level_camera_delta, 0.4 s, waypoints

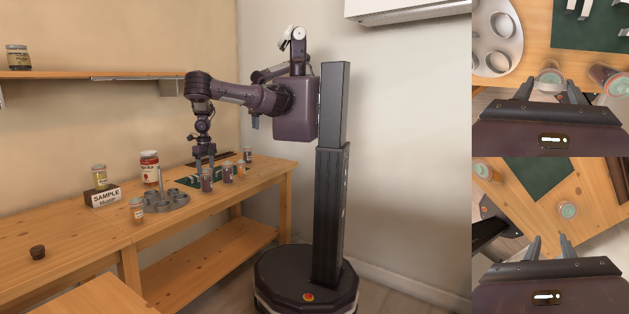R 108 258 1702, 1 100 1, -32 -1 95, 38. L -152 387 1282, 0 100 0, 66 0 75, 65. Base. Camera 494, -1 25 97, 100 3 0

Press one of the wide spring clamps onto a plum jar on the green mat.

R500500500500500500500 L500499500500500500516 B500500500
